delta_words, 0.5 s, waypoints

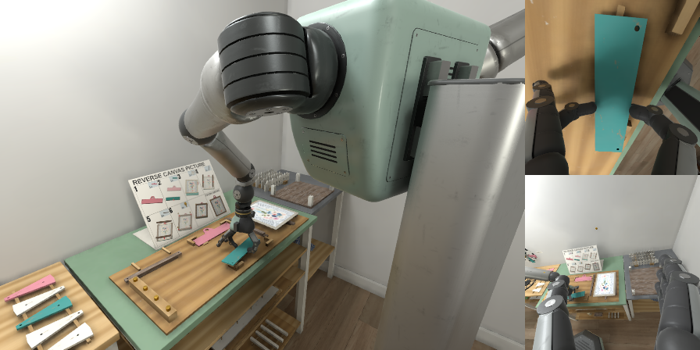R 463 -49 1072, -80 38 47, 55 14 82, 126, tips 0 -75 145, 23 74 147, 0 74 147, -23 74 147. L -69 580 818, -3 100 -6, 89 0 -45, 43, tips 0 32 129, 23 -92 138, 0 -29 130, -23 -94 136. Base. Camera 611, 0 32 95, 100 -2 0

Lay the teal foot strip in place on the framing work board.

R near 1 tipaway 0 L right 8 up 45 away 6 cw 5 close 15t500493498i500497498m500510497r500506504 B500500500
